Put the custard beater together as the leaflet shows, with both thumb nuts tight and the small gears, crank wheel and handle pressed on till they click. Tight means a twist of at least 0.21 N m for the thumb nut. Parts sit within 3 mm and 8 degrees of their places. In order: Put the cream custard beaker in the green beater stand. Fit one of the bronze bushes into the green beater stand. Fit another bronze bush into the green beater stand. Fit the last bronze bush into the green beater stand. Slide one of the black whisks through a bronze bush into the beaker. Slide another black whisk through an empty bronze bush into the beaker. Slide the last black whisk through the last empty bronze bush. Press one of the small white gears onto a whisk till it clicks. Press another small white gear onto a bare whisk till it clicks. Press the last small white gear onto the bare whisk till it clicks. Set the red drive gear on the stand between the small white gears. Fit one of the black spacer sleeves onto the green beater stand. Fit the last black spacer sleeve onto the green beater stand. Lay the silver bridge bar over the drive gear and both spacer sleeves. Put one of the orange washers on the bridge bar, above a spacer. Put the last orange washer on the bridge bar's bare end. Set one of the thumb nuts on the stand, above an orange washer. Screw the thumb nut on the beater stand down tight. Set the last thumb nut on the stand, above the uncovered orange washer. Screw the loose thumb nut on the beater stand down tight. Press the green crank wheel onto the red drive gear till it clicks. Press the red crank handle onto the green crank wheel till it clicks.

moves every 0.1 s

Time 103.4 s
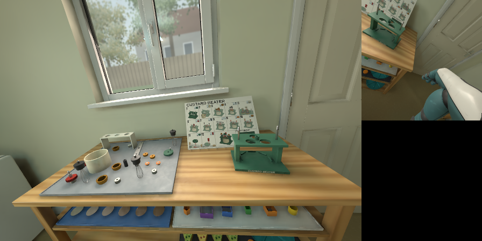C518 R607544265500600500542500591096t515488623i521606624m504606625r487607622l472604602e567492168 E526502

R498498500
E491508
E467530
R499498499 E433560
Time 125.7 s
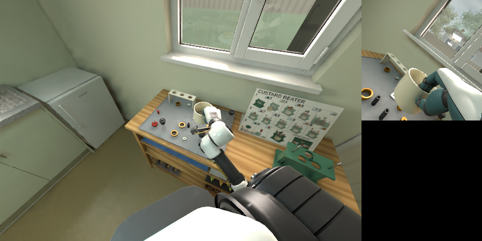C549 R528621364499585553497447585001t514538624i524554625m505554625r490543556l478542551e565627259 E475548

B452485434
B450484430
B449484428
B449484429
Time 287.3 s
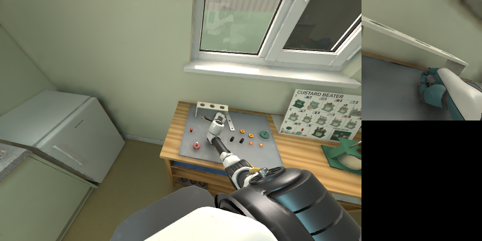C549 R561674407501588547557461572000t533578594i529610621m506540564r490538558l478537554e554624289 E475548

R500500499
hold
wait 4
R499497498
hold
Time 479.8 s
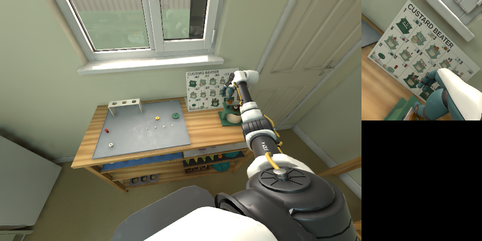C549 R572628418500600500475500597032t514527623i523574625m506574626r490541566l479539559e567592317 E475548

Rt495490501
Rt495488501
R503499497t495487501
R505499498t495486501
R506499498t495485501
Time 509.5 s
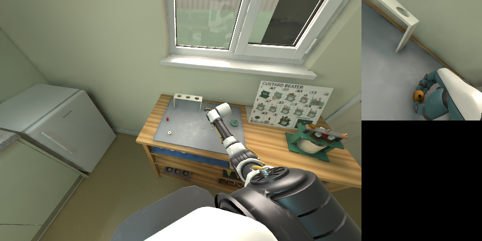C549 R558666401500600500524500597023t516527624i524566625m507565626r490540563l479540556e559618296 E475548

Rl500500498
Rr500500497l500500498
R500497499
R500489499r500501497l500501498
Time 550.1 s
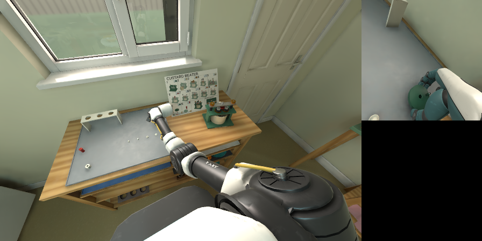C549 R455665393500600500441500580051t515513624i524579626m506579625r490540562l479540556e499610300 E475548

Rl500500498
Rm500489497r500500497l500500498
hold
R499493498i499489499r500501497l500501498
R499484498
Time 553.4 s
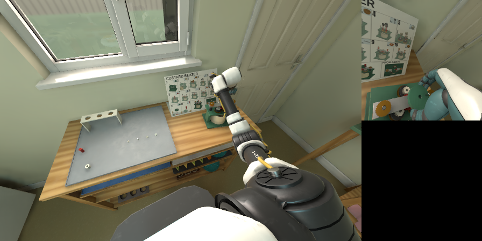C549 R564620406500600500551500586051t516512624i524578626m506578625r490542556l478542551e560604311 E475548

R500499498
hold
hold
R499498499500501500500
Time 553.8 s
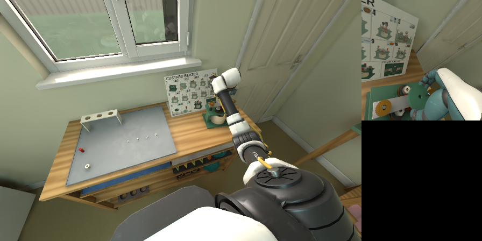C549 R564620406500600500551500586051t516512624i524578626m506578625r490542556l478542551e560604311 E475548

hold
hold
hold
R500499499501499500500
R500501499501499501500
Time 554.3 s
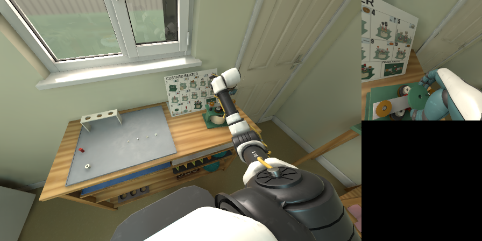C549 R564621406500600500551500586051t516512624i524578626m506578625r490542556l478542551e560604311 E475548

R500503499
R500503498
R500504498
R499504499501499500500
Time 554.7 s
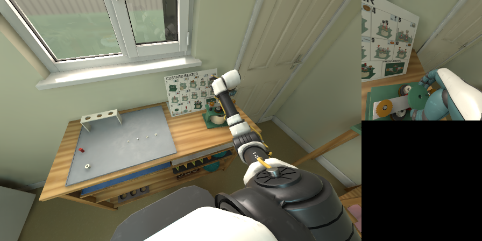C549 R564623406499600501551500586051t516512624i524578626m506578625r490542556l478542551e561605310 E475548

R499504499t500522496i499489498m500491498r499501499
R499503498
R500503498
R500503498
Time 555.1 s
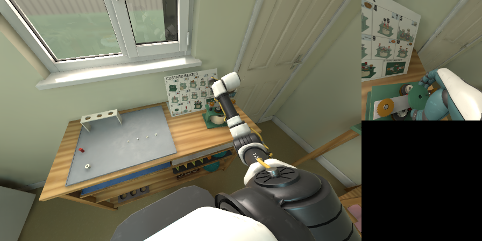C549 R564625407499600501550499587051t514512624i524578625m506578625r490543556l478542551e561606309 E475548

R499504499
R499504499
R499503498
R500503498t503522497m500490498
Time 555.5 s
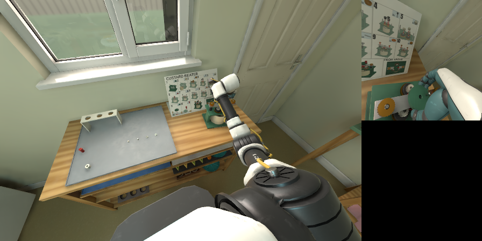C549 R564627407499600502550499587051t514513624i524578625m506579625r490543556l478542551e561607309 E475548

hold
hold
R499500499
R499499499
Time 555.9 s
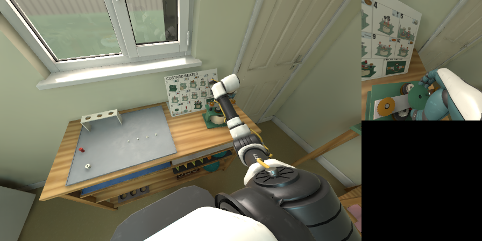C549 R564627407499600502550499587051t515512624i524578625m506578625r490543556l478542551e561607309 E475548

R499499499
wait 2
Rt501511499i499495499m500495499
Rt499500500i500499500m500499500
Rt500498500i500502500m500502500
Rt500496500i500504500m500504500
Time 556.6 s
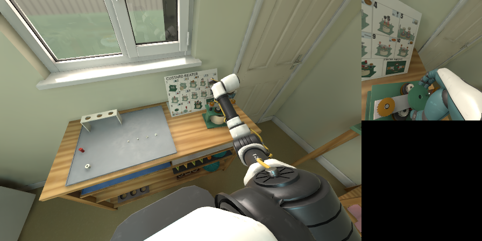C549 R564627407499600501550499587054t515510624i524579625m506579625r490543556l478542551e561607309 E475548

Rt500495500i500507500m500507500r500499502l500499501
Rm500506500r500498506l501497503
Rt500499500r500499504l500499504
Rt500501500m500501500r501498504l501498504
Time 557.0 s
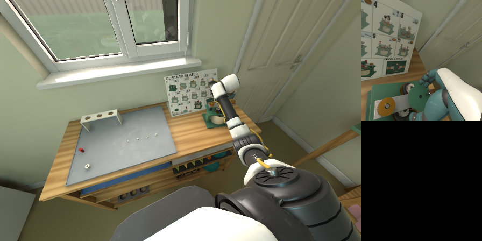C549 R564627407499600501550499587065t515506624i524586625m506586625r490541560l478540553e561607308 E475548

R499492499i499500500r500499505l501499505
R499484499l501499504
R497478498500496500500
R493477497500488499500r500500502l500500502
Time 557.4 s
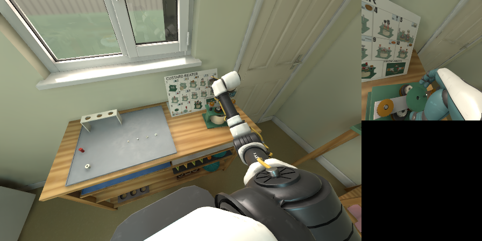C549 R564623406499600501548499588064t515507624i523586625m506586625r490540565l479539558e562605310 E475548

R487482497500483499500
R481490497500482500500
R483495498500486500500
R490497498
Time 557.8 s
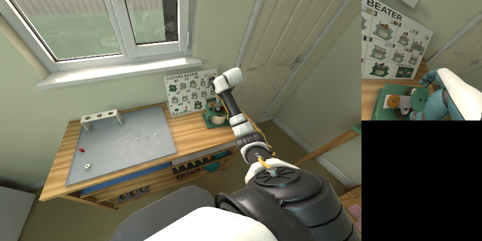C549 R558618406500600501527499596064t515507624i523586625m506586625r490540566l478539560e563604310 E475548

R496498499500498500500
hold
hold
R500498498
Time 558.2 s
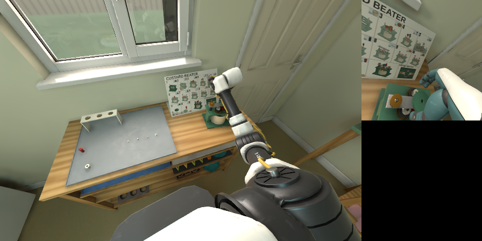C549 R557618406500600501525499597064t515507624i523586625m506586625r490540566l478539560e563604310 E475548

B501504506
B501512516
B502521527
B503528538
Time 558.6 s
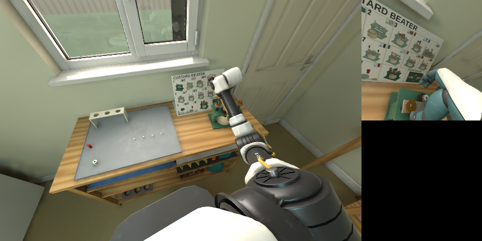C549 R556618405499600501525499597064t515507624i523586625m506586625r490540566l478539560e564605308 E475548

B504536548
B504543557
B504549565
B503553572
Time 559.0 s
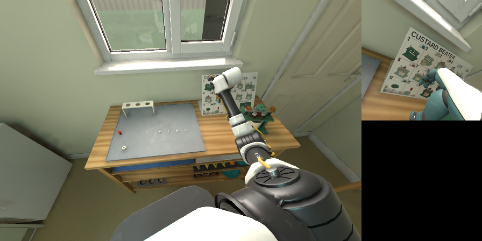C549 R556618405500600501525499597064t515507624i523586625m506586625r490540566l478539560e567605308 E475548

R499497498500500500500 B503555575
B504558578
B504560580
B504559578
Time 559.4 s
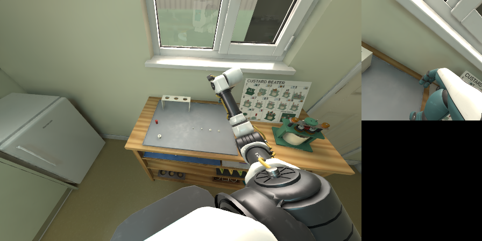C549 R557618405499600501525500597064t515507624i523586625m506586625r490540566l478539560e569604308 E475548

B503557577
B503554573
B503550568
B504544560
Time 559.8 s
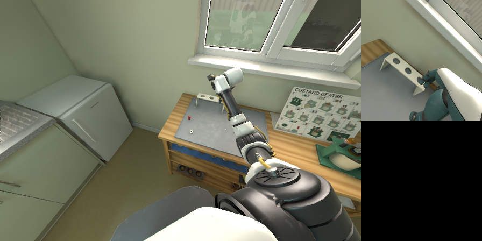C549 R558618406500600501525499597064t515507624i523586625m506586625r490540566l478539560e569604308 E475548

B503537550
B503531541
B502523530
B502514519
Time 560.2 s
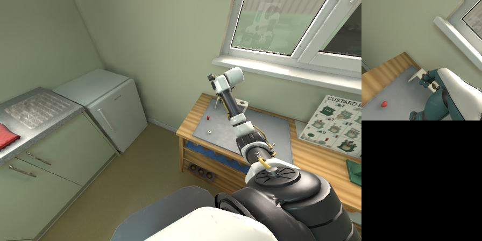C549 R558618406500600501525499597064t515507624i523586625m506586625r490540566l478539560e567604309 E475548

B501506509
hold
hold
hold
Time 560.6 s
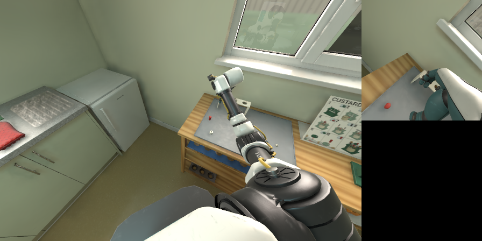C549 R557618406499600501525500597064t515507624i523586625m506586625r490540566l478539560e563604309 E475548

hold
hold
hold
hold
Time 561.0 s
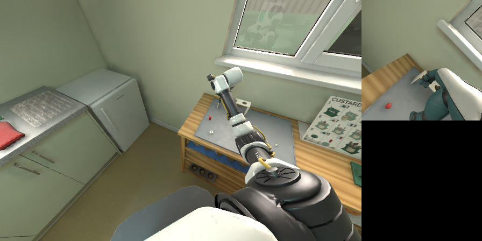C549 R557618406499600501525499597064t515507624i523586625m506586625r490540566l478539560e564604310 E475548

hold
R497509498t500507500i500494500m500494500
R493521497500499500500t500513500i500488500m500488500
R490534497500498499500t500512500i500488500m500488500
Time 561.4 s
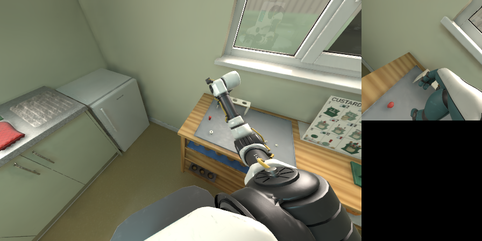C549 R555624406500600501524499597047t515516624i523578625m506578626r490540566l478539560e562606308 E475548

R489542497500498499500t500511500i500489500m500489500
R488547496500498500500t500502500i500499500m500498500
R489545497500497500500t501508499i500496500m500496499r500501498l501501498
R491540497t500499500i501500500m500499500r500501500l501500500
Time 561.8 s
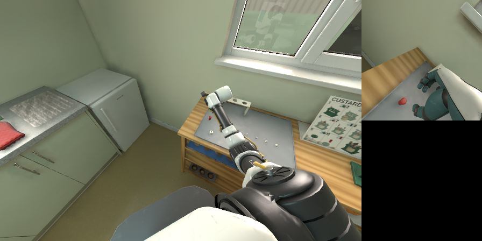C549 R551644405500600500521500598032t515524624i523571625m506571625r490540565l479539559e558613303 E475548

R493533497t501506499i500495499m500495499r500500499l500500499
R496525497500499500500t500500501i500498500m500499500r500500501l500500501
R498517498t500506499i499497499m500497499r500499500l500501500
R500507499t499498500i500501500m500501500r500500501l500500501
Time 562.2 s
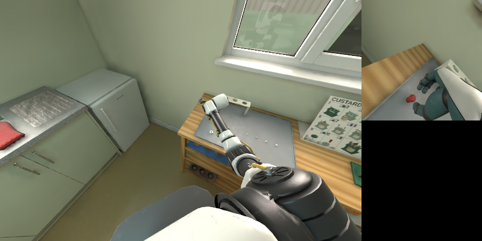C549 R550654405500600500520500598026t515527624i523568625m506568625r490540566l479539559e555616301 E475548

Rt500498500
Rt500497501m500501501
Ri500500501
hold
R499502499
R498508501
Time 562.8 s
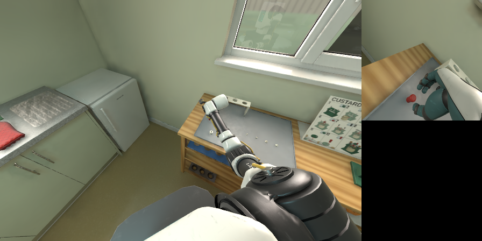C549 R550655405500600500520500598030t515524625i524569626m506569625r490540566l478539560e554616301 E475548

R498513501
R499514500
R499513499
R499510499
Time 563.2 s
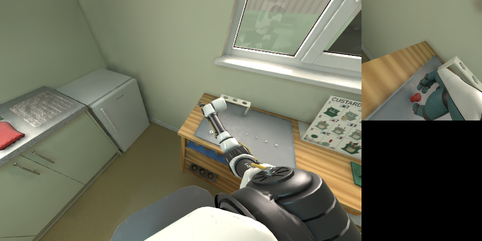C549 R549661405500600500520500598030t515524625i523569626m506569625r490540566l478539560e552617301 E475548

R499506499
hold
hold
hold
Rt500506500i500494500m500495500
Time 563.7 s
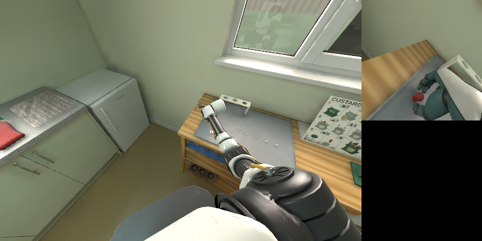C549 R549663405500600500520500598030t515524625i523569626m506569625r490540566l478539560e552617301 E475548

R500498499
Rt500506500i500494500m500494500
Rt500505500i500494500m500494500
Rt500505500i500494500m500494500
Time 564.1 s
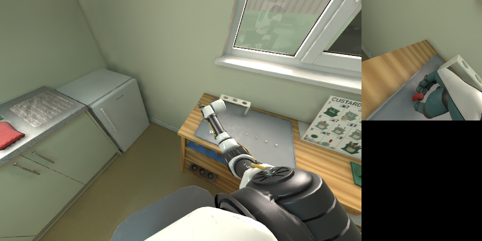C549 R549663405500600500520500598016t515531625i524562626m506562626r490540566l478539560e552617301 E475548

Rt500505500i500493500m500494500
Rt500502499i500497499m500499499
Rt501509497i499495498m500497498r500500499l501500499
Rt501516495i498494497m500494497r500500497l501500497
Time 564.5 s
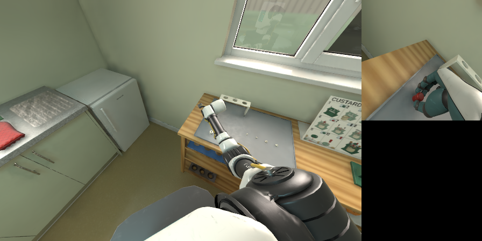C549 R549663405500600500520500598013t515531625i524559626m506560625r490540566l479539560e552617301 E475548

Rt502520494i498491497m499492497
Rt502518494r500500497l501500497
Rm499492496r500500497l501500497
Ri498490496
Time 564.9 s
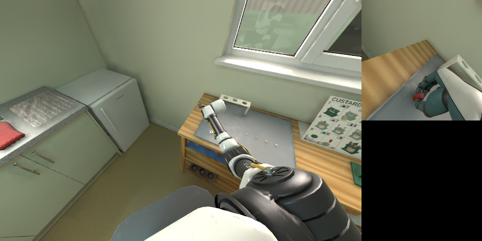C549 R549663405500600500520500598010t515534624i524559626m506559625r490540562l479539556e552617301 E475548

Rr500500497l500500498
Rr500500497l500500498
R499496499
R499489499t501517494r500501498l500501498
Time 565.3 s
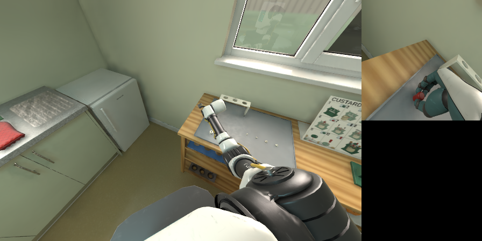C549 R549663405500600500520500598010t515534624i523559625m506559625r490540559l479539553e552617301 E475548

R500479499
R503468500501498500500
R507459501500496500500m500493497r499501499l500501499
R511450503500495500500
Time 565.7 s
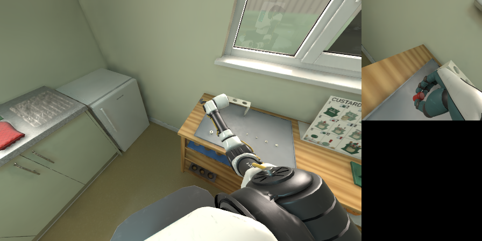C549 R551651406500600501517499599010t515534624i523559625m506559625r490541557l479540552e556615302 E475548

R513446504500495500500
R514445504500495500500r500501499l500501499
R514446504500495500500
R514445504500494500500
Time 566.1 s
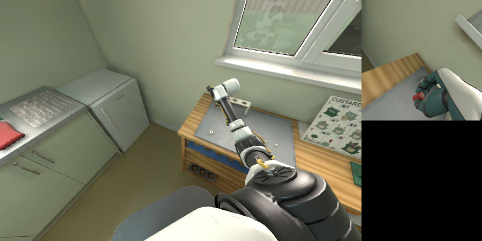C549 R557630408500600501510499600010t515534624i523559625m506559625r490542556l478542551e564606307 E475548

R513448504500494500500
R511456503499496500500
R509466502499497500500
R505481500
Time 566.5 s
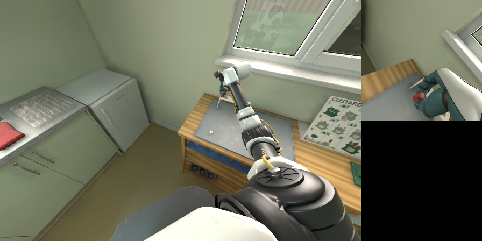C549 R561612410500600500503500600010t515534624i523559625m506559625r490542556l478542551e568597313 E475548

R501492499
hold
hold
hold
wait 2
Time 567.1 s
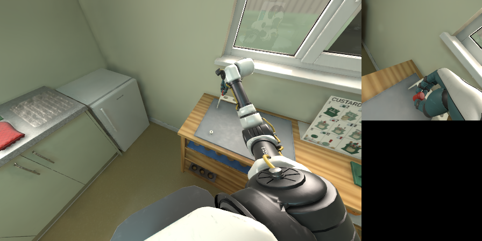C549 R562610410500600500503500600010t515534624i523559625m506559625r490542556l478542551e568596313 E475548

B499498497
B498493490
B496488483
B494484476
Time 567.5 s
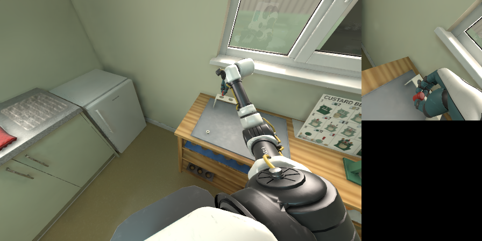C549 R563610410500600500503500600010t515534624i523559625m506559625r490542556l478542551e568596314 E475548

B492480469
B491476463
B489472457
B488468452
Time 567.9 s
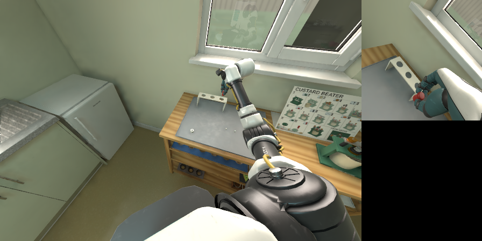C549 R563611410500600500503500600010t515534624i523559625m506559625r490542556l478542551e566596314 E475548

B487466448
B485463444
B484461441
R500497497501500500500 B484460438
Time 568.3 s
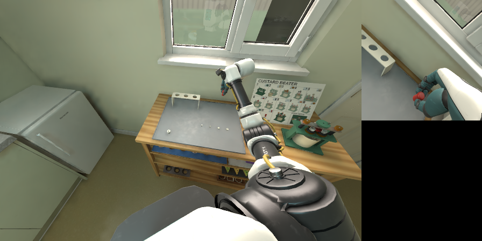C549 R562610410500600500503500600010t515534624i523559625m506559625r490542556l478542551e565596314 E475548

B484459437
R499498498 B484459437
B483459438
B483460438
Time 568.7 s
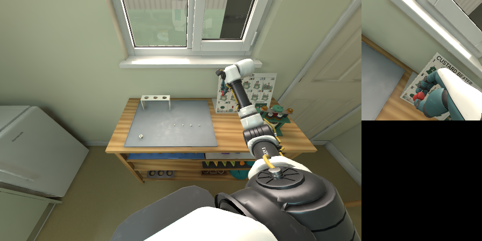C549 R562611410500600500503500600010t515534624i523559625m506559625r490542556l478542551e565597314 E475548

B484461441
B486464444
B487466448
B488468452
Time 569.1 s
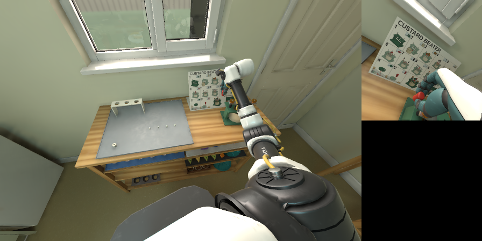C549 R561611410500600501503499600010t515534624i523559625m506559625r490542556l478542551e565597314 E475548

B489471457
B490475462
B492480468
B494484476
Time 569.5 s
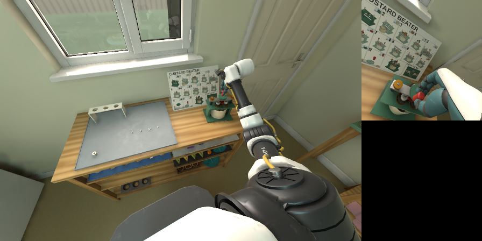C549 R561611410500600501503499600010t515534624i523559625m506559625r490542556l478542551e566597313 E475548

B496488482
B498493490
hold
hold
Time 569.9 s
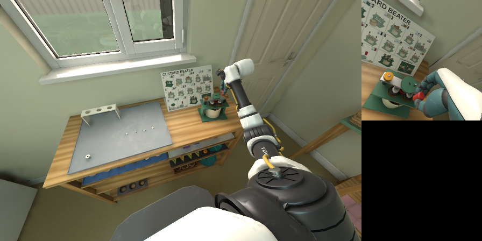C549 R561610410500600501503499600010t515534624i523559625m506559625r490542556l478542551e568597313 E475548

hold
hold
hold
R502496510
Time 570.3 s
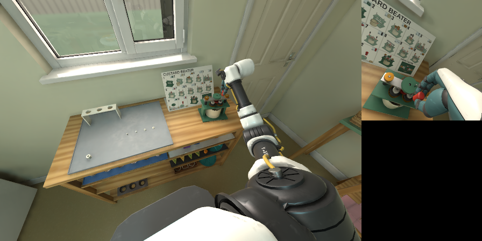C549 R562610410500600501503499600010t515534624i523559625m506559625r490542556l478542551e569597313 E475548

R501493521
R499494528500499500500
R498498527
R499505517500499499500
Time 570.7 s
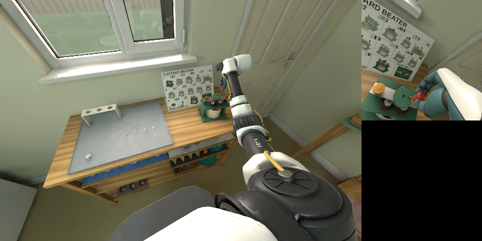C549 R562610421499600500502500600010t515534624i523559625m506559625r490542556l478542551e558591322 E475548

R499510506
R500507499
hold
hold
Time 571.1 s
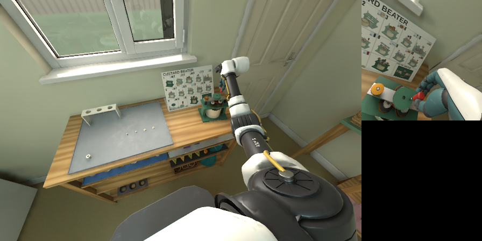C549 R562613422500600500501500600010t515534624i523559625m506559625r490542556l478542551e556591322 E475548

hold
hold
hold
hold
R499500498501500500500
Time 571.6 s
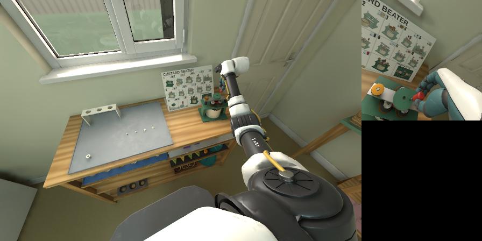C549 R562613422500600500501500600010t515534624i523559625m506559625r490542556l478542551e556591322 E475548

R498501497
R498503497501500500500
R498503498
R499504499501500499500
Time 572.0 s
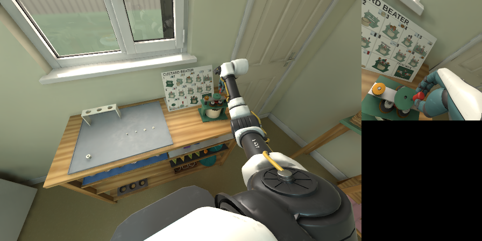C549 R562615422500600501501499600010t515534624i523559625m506559625r490542556l478542551e557592321 E475548

R499504499t500517494r500501499
R499504498
R500503498
R500503498
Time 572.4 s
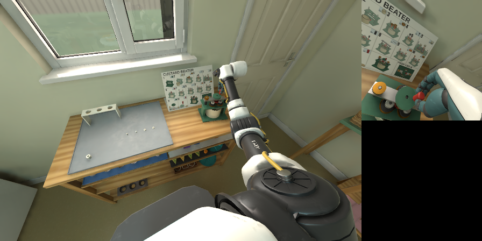C549 R562617422501600502501498600010t514534624i523559625m506559625r490543555l478542551e556593321 E475548

R499503498
R499504498
R499504498
R500504498
